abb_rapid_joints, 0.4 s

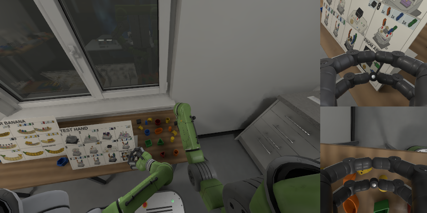R joints -4 -12 58 65 120 135 -57, 513 -208 114, 10 -17 -98, -99 -15 -7, 0, tips 18 -8 130, 18 5 130, -18 13 130, -18 -13 130. L joints -59 -52 80 55 70 134 -34, 363 138 121, 55 71 -44, 79 -61 0, 0, tips 19 8 130, 18 -5 130, -18 -13 130, -18 13 130. Torso joints 713. Base. Camera 112 -9 800, 68 -7 -73, -10 -100 0
T_ROB_R: MoveAbsJ [-4.4,-12.3,58.4,65.2,119.5,134.6,-57.3], vmax, fine, tool0;
T_ROB_R: g_MoveTo 0.0;
T_ROB_R: Set_thumb [18.4,-8.1,130.2];
T_ROB_R: Set_index [18.4,4.9,129.9];
T_ROB_R: Set_middle [-18.4,13.3,130.2];
T_ROB_R: Set_ring [-18.4,-13.0,130.0];
T_ROB_L: MoveAbsJ [-58.9,-51.7,79.5,55.4,69.5,134.1,-34.1], vmax, fine, tool0;
T_ROB_L: g_MoveTo 0.0;
T_ROB_L: Set_thumb [18.6,8.0,130.0];
T_ROB_L: Set_index [18.4,-4.9,130.2];
T_ROB_L: Set_middle [-18.4,-12.6,130.3];
T_ROB_L: Set_ring [-18.4,12.9,130.4];
Set_torso [712.5];
Set_base [0.0,0.0,0.0];

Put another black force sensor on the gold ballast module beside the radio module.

T_ROB_R: MoveAbsJ [-17.5,-35.2,64.5,89.9,107.8,135.8,-43.8], vmax, fine, tool0;
T_ROB_R: Set_thumb [18.4,-6.1,129.5];
T_ROB_R: Set_index [18.4,2.1,128.3];
T_ROB_R: Set_middle [-18.4,10.3,129.2];
T_ROB_R: Set_ring [-18.4,-10.3,128.9];
T_ROB_L: MoveAbsJ [-58.8,-51.6,79.5,55.4,69.6,133.9,-34.1], vmax, fine, tool0;
T_ROB_L: Set_thumb [18.5,5.9,129.4];
T_ROB_L: Set_index [18.4,-2.9,128.4];
T_ROB_L: Set_middle [-18.4,-9.5,129.1];
T_ROB_L: Set_ring [-18.4,9.6,129.1];
